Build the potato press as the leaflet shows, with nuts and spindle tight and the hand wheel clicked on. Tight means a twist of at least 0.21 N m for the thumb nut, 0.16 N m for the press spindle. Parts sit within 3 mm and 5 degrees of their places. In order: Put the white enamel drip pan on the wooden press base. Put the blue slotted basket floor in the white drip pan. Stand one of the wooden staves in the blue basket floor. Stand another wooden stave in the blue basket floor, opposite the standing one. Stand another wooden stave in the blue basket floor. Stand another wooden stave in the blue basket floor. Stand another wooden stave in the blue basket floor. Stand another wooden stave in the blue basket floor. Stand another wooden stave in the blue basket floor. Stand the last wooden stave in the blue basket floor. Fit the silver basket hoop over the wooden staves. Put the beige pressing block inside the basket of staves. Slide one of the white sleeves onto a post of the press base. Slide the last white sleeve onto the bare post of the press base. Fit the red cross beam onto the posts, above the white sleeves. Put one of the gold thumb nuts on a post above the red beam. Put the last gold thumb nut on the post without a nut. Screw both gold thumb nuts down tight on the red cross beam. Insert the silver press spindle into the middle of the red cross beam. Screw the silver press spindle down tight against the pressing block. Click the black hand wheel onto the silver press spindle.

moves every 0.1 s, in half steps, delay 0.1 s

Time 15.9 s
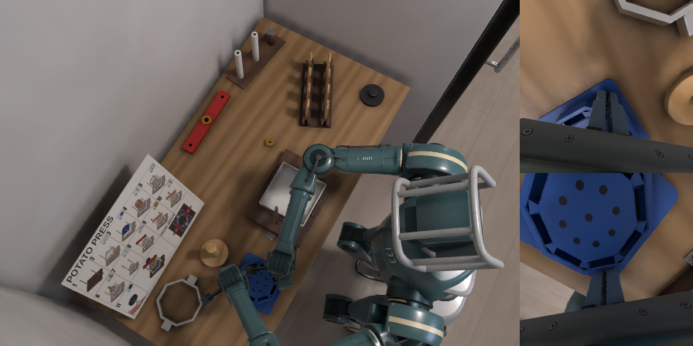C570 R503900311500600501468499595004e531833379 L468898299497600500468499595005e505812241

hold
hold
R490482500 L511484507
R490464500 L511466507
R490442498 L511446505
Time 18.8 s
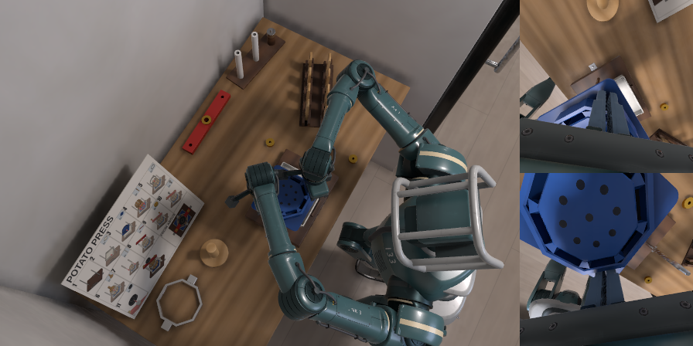C570 R526845364501600501474499596004e556805428 L492842354497600499473500596005e514786281

R524528563 L538530573
R517546549500502502500 L533546558500502498500
R507558531 L526560537
R499566512 L518568521
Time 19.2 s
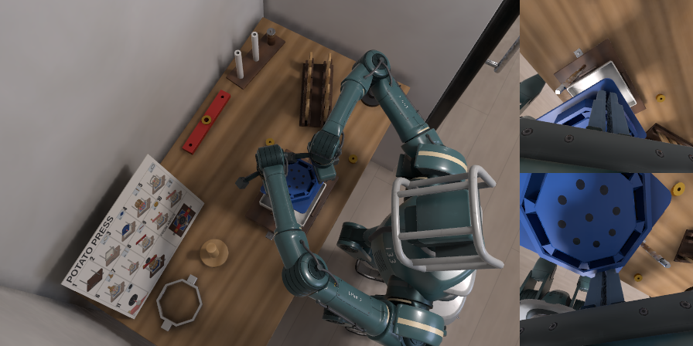C570 R532853376501600500475500597004e568811439 L497850367497600499474500597005e516791294

R495568503 L514572510
R494568501 L513572507
R494570501500502502500 L513574505
R494570499e496526499 L513572505
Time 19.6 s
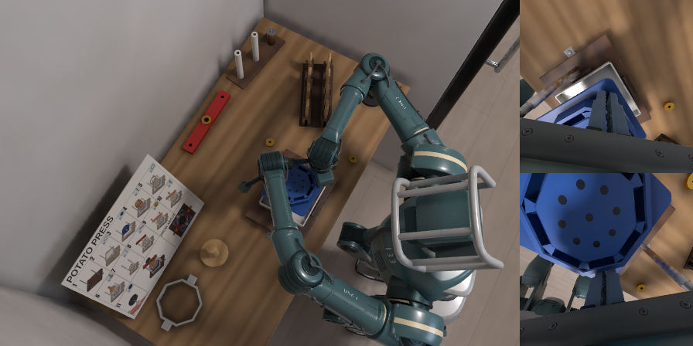C570 R532868377501600501475499597004e570819441 L497865368497600500474500597005e514797296

R492568498e500522502 L514570503500502498500
R492560498 L514564503
R492548498 L513554505
R492526498 L513530505
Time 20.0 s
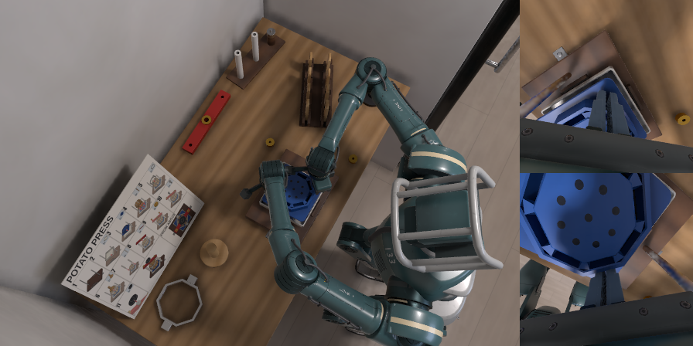C570 R532883378502600501475499597004e570825442 L497880368497600499475500597005e512804297

hold
hold
hold
R488496499502500507500 L511498505504502499500
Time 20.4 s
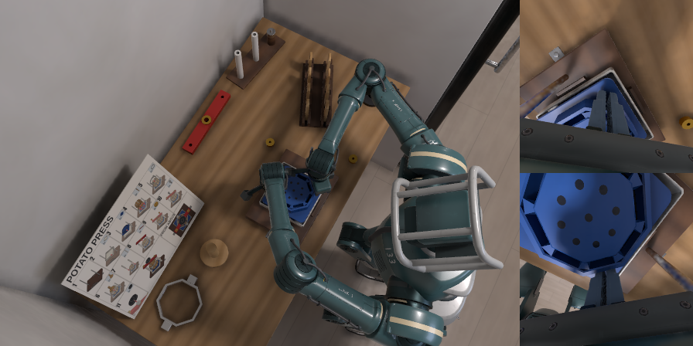C570 R533885378502600501475499597004e570827442 L497882368497600500475500597005e511806298

R487496501506500510500 L511496507508500502500
R487496501505500512500 L511494507507500504500
R487496501505498512500 L511494507507500506500e503480495
R487496501506498510500 L511494507507500504500e503480495
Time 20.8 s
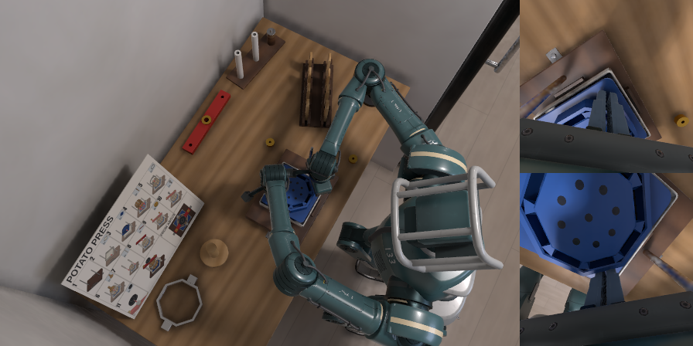C570 R532886378497600505475494597004e569826442 L497882369493600504474495597005e511804296

R487498501506500510500 L511494507507500504500
R488500499 L511500505
R490502500 L513506505
R490504500501500504500 L513510505
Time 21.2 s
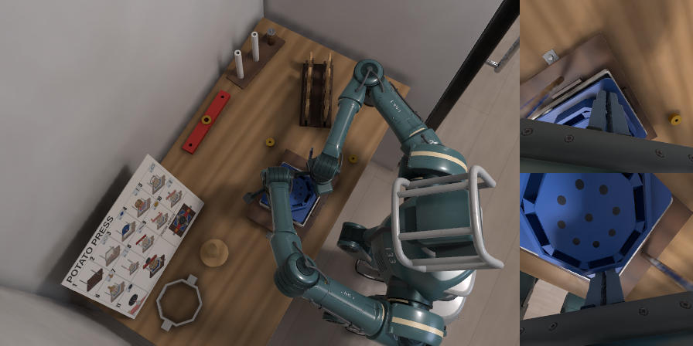C570 R531886378494599508475490596004e568826441 L496881369489599507474490596005e512801295

R492504500 L513510505
R496500499 L519506505
R500498500 L523504506
R498500500500500500500 L521508507501502494500
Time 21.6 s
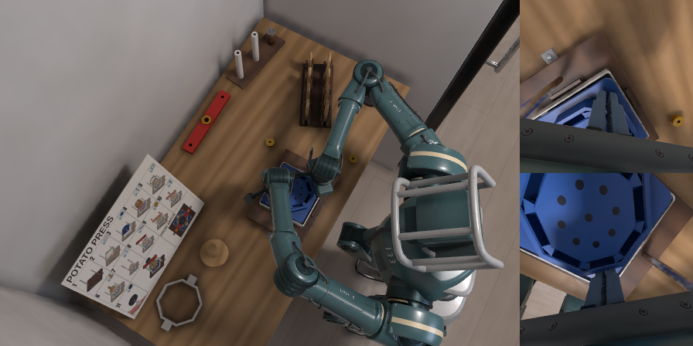C570 R532888379493599509474489596004e569826441 L497883369489599507474490596005e512802295

R494502499501500496500 L515514506502502490500
R490502498501500494500 L513518505505500489500
R490504498501500496500 L513518505505500489500
R490508498500500498500 L514518503
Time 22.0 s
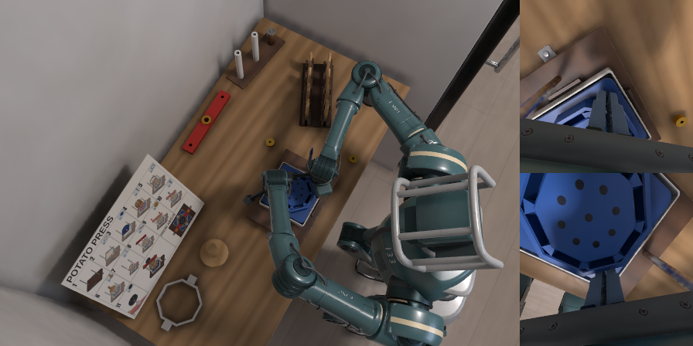C570 R532889379498599510474489596004e567827441 L497886369493599509473490596005e510804295

R488510497 L511518505501502494500
R488512497 L509518504
R488512497 L512516503
R488506497 L512510503
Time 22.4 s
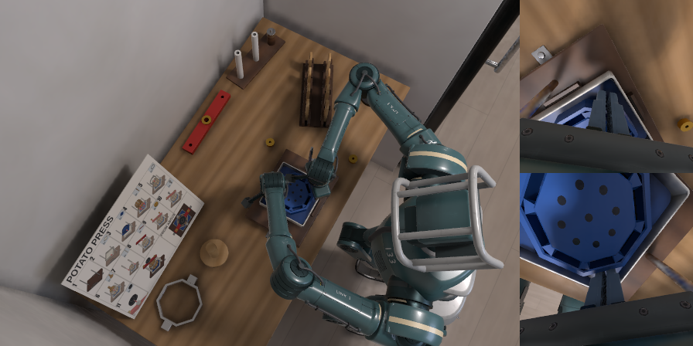C570 R532892379500599511474490596004e566828440 L497889369496599509474490596005e509807295

hold
hold
R494502499 L510506502
R498502500 L504504501
R502502500 L500504500
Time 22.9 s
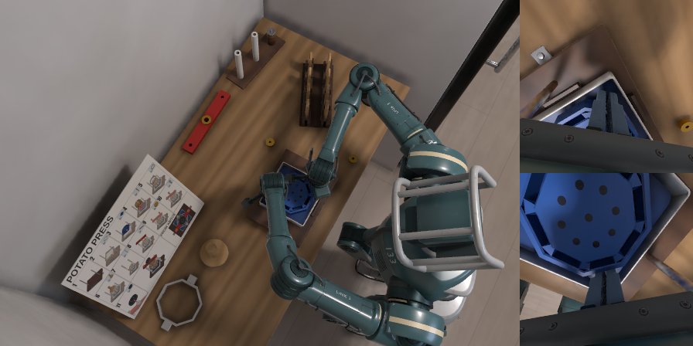C570 R532892379499599511474489596004e566829440 L497890369496599510474490596004e509808295

R506498501 L496498499
R506480501 L496478499
R502460500500500500539 L500456500
R502442500 L500438500
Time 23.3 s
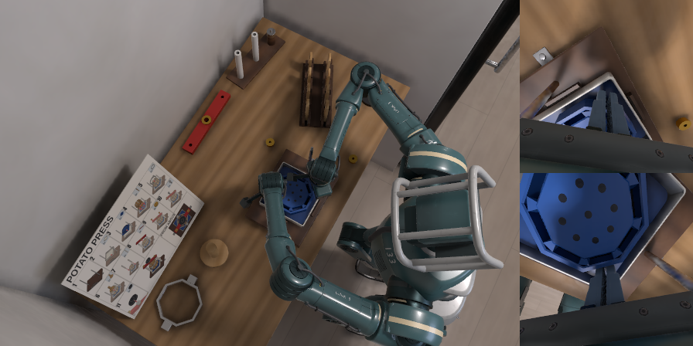C570 R533889379498599510474490596004e567828440 L496887369497599510474490596005e509807294

R504432501 L498422500
R521420505 L498400500
R542418512498502500500 L499388496
R569444529496504499500 L497388477
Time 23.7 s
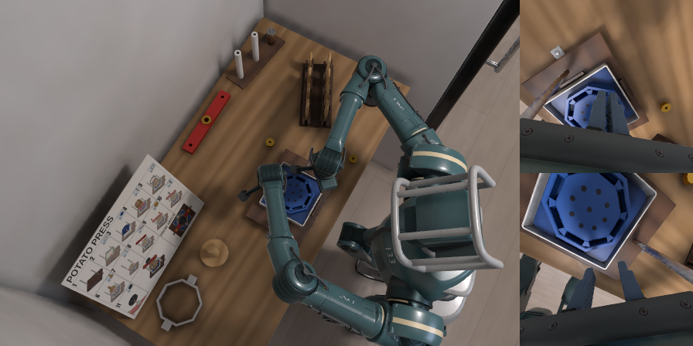C570 R536873380498599510474490596040e569821441 L496868368497599510474490596005e511799291

R583476549496504499500 L491400453498500500500
R558490576494506499500 L485438420497500497500
R523490600492508498500 L481476392497500497500
R500490611492508498500 L478502379494500499500
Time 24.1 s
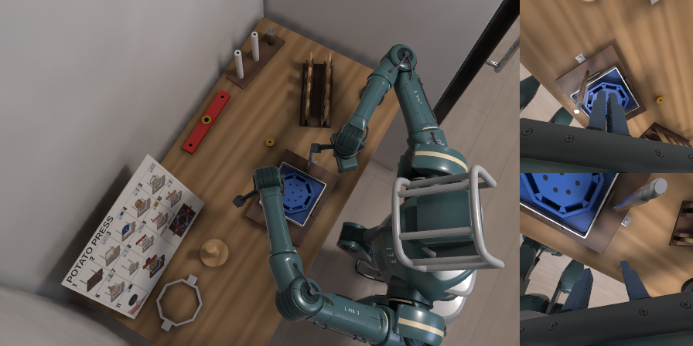C570 R549867393499600505478495597043e590821450 L494850355497600509474491596005e512789280

R492490607494506499500 L478512379494500499500e498494399
R492492593496504499500 L478518379e504498398
R494494568496504499500 L478518377496500499500e506508399
R495498538 L478518377494500499500e512514402
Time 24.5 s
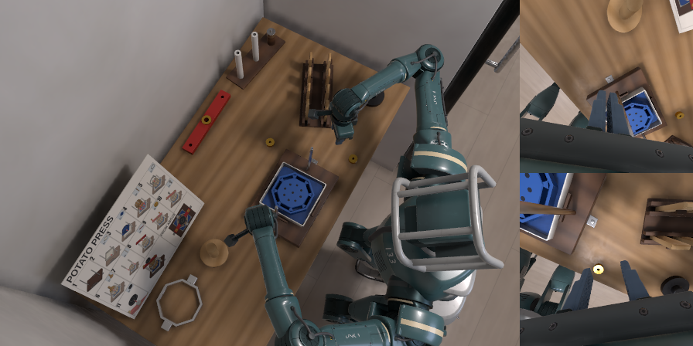C570 R548865414500600500482500598043e611825452 L489852328498600506474494596005e512788257

L480518380494500499500
L480516380494500499500
L480516378495500497500
R500500500 L480518380495500497500
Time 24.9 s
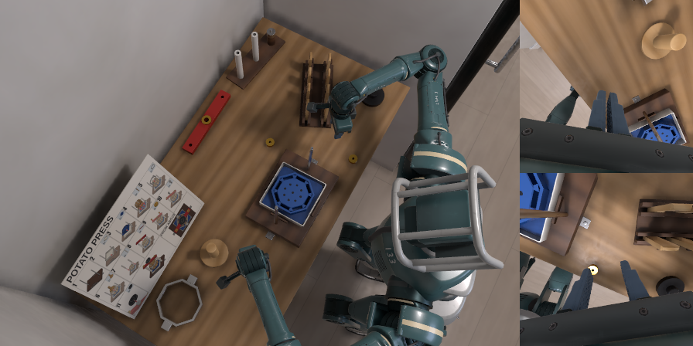C570 R548865417500600500483500599043e613825452 L485856302499600503474497597005e515792235

L480522388e532526428
L486536422496500499500
L493548459
L497534485
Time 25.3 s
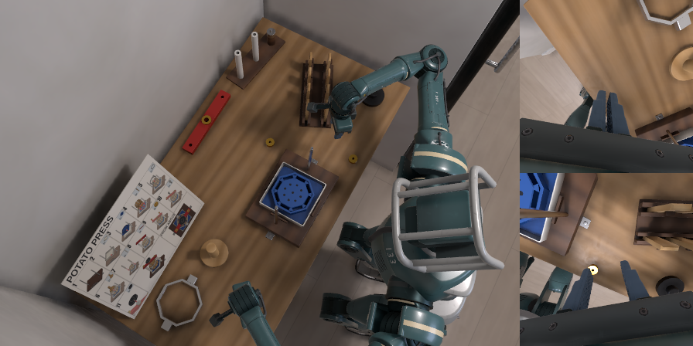C570 R548864417500600500483500599043e613825452 L481862281500600500474500597005e522798219

L499510496
hold
hold
B501500499
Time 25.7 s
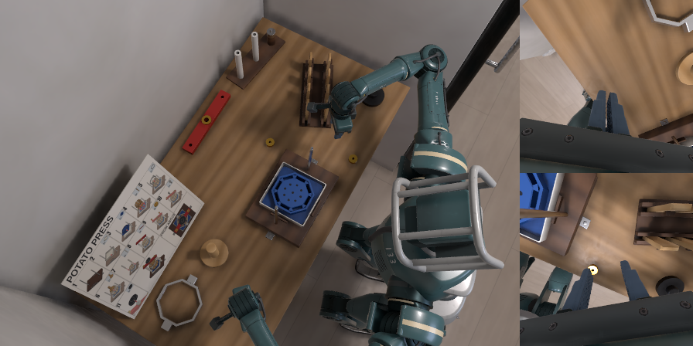C570 R548865417500600500483500599043e613825452 L481865280500600500474500597005e522800218

B508499491
R500500500 B522497476
B537494461
B549492451
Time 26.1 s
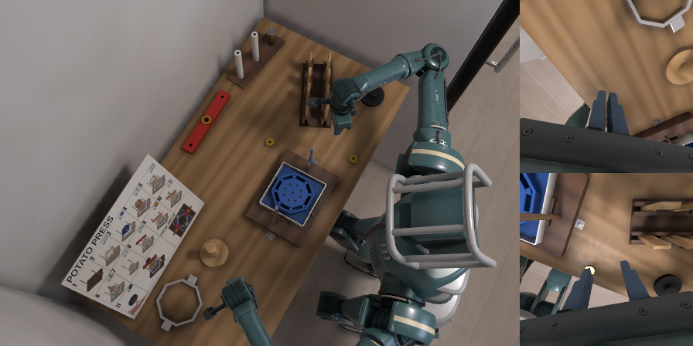C570 R548864422500600500488500599043e614825453 L474865288500600500479500598005e515800222

B553492447
B551492447
B544493454
B532494466
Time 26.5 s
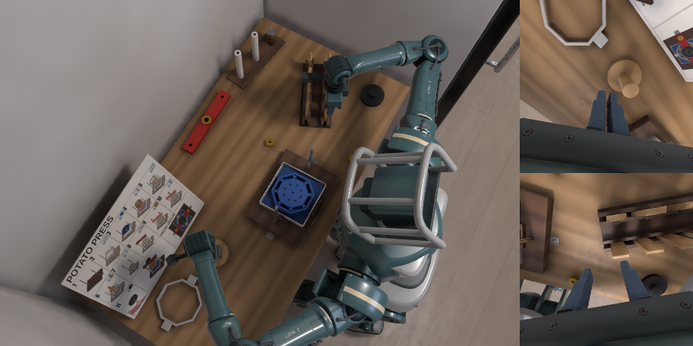C570 R544865441500600500504500600043e615825460 L450866320500600500494500600005e481800248

B516497483
hold
hold
hold
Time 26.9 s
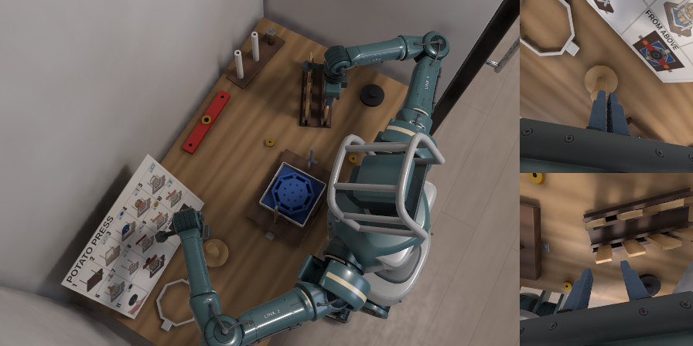C570 R545864446500600500509500600043e616825463 L445865330500600500499500600005e468800260

L500502502
hold
hold
R500504500
R498520500
